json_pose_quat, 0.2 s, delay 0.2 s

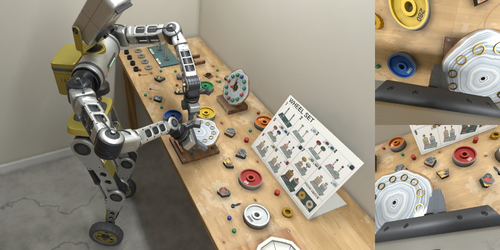R 534 -202 97, 69 19 -70, 30 -95 4, 0. L 459 -12 89, -2 5 -100, 37 -93 -5, 0. Base. Camera 541 -1175 1088, -6 74 -66, 99 10 2
{"right": {"position": [0.534, -0.202, 0.097], "rotation": [0.039, -0.910, -0.149, -0.385], "gripper": 0.000}, "left": {"position": [0.459, -0.012, 0.089], "rotation": [0.026, -0.982, -0.189, 0.004], "gripper": 0.000}, "base": [0.000, 0.000, 0.000]}

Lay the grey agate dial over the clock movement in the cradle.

{"right": {"position": [0.525, -0.180, 0.090], "rotation": [0.082, -0.904, -0.176, -0.381], "gripper": 0.001}, "left": {"position": [0.460, -0.024, 0.089], "rotation": [0.012, -0.981, -0.191, -0.002]}}
